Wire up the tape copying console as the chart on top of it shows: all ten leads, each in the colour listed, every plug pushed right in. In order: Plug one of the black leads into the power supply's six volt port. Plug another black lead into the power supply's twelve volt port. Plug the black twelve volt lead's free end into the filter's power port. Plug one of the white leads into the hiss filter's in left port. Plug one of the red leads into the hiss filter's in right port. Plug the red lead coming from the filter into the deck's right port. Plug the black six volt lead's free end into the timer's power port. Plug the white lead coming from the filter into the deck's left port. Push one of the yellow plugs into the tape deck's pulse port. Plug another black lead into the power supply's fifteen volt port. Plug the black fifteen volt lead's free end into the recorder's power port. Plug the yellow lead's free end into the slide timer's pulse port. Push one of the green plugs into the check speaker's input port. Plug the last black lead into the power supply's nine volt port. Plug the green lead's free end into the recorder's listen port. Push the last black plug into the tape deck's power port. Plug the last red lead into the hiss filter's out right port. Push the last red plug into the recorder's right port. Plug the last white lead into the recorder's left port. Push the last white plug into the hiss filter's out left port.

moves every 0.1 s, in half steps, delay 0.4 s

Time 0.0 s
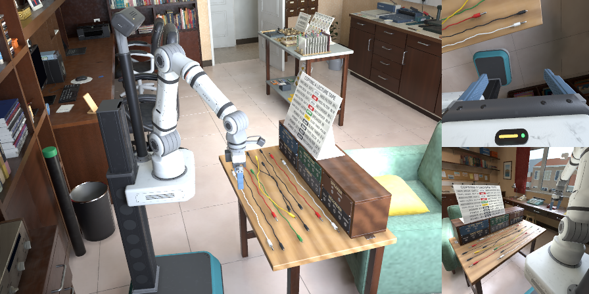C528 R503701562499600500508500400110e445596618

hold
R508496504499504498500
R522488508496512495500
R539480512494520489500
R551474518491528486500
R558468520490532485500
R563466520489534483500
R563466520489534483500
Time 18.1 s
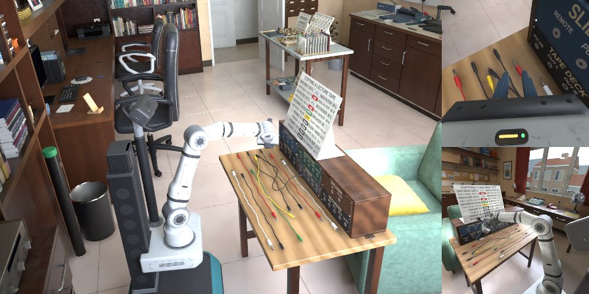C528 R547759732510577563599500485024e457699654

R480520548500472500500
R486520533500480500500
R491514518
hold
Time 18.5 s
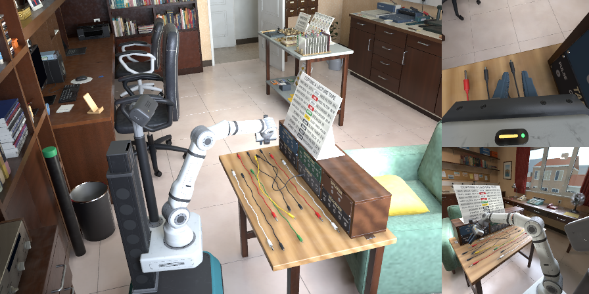C528 R541760746492576564599500512024e464703661

hold
hold
R501518507500498500497
R499536514500498500497
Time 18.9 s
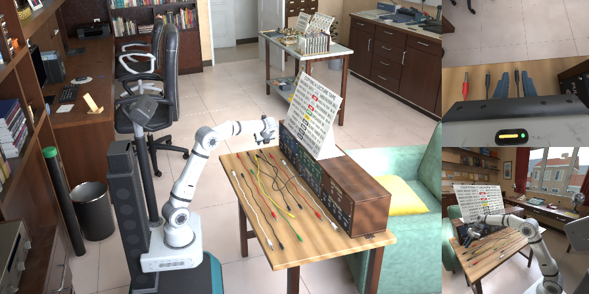C528 R538764752485577562597500524024e469707666

R498554517
R497552513
R499548508
R500534503
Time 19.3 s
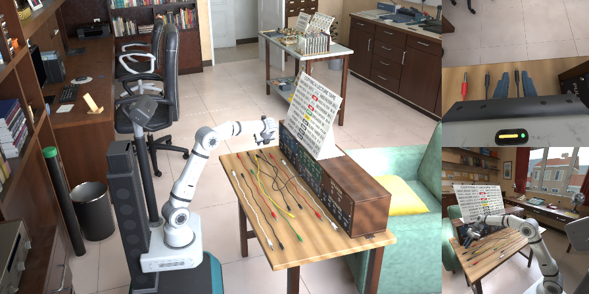C528 R538766753484577562597500524021e469707666

R500518500
hold
hold
R499498498500500500479
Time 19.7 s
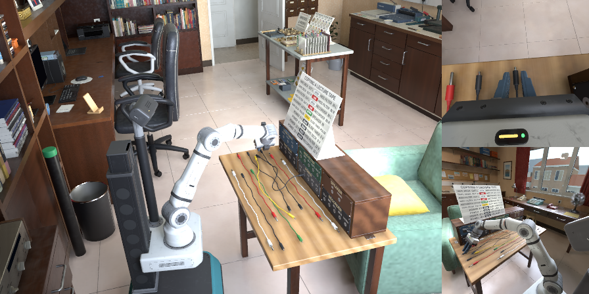C528 R538776756484577562597500524021e471709669

hold
hold
hold
hold
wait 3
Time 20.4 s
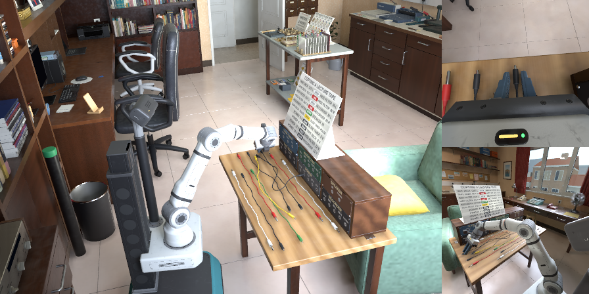C528 R538778755484577562597500524021e471709669

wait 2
R502476499
R503450495500504500500
R511428475500516500500
R518426456500528500500
